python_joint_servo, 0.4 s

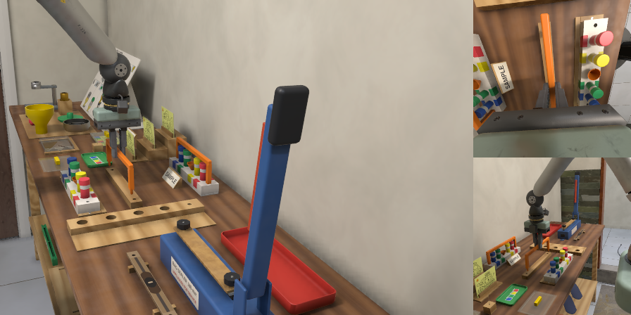R joints 14 29 15 113 -12 39 -82, 507 -16 108, 0 0 -100, -100 0 0, 11. Torso joints 483. Base. Camera 191 -1245 537, 45 83 -33, 88 -47 5
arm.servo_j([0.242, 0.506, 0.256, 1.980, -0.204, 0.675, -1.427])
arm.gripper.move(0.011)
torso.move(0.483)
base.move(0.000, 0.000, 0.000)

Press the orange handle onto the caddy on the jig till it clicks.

arm.servo_j([0.295, 0.335, 0.287, 2.208, -0.162, 0.618, -1.459])
arm.gripper.move(0.001)
